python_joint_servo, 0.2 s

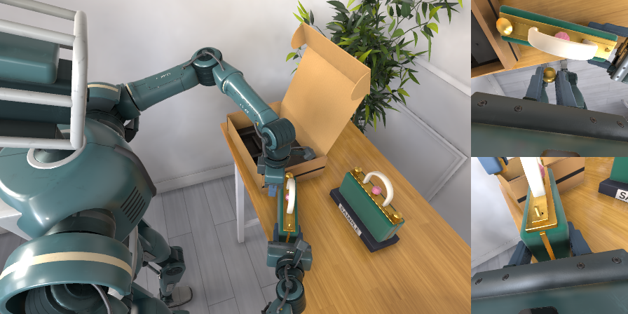R joints 43 48 -66 96 -51 27 -77, 494 -68 52, 31 90 -30, 95 -32 0, 52. L joints 102 15 -102 88 -79 82 51, 469 18 145, 1 0 -100, -34 -94 0, 21. Torso joints 486. Base. Camera 285 -415 777, 12 67 -73, 98 -21 -2
right.servo_j([0.755, 0.841, -1.156, 1.676, -0.887, 0.480, -1.340])
right.gripper.move(0.052)
left.servo_j([1.776, 0.269, -1.773, 1.530, -1.371, 1.429, 0.885])
left.gripper.move(0.021)
torso.move(0.486)
base.move(0.000, 0.000, 0.000)

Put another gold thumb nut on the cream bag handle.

right.servo_j([0.750, 0.838, -1.156, 1.673, -0.886, 0.483, -1.347])
right.gripper.move(0.042)
left.servo_j([1.780, 0.177, -1.759, 1.547, -1.366, 1.422, 1.004])
left.gripper.move(0.000)
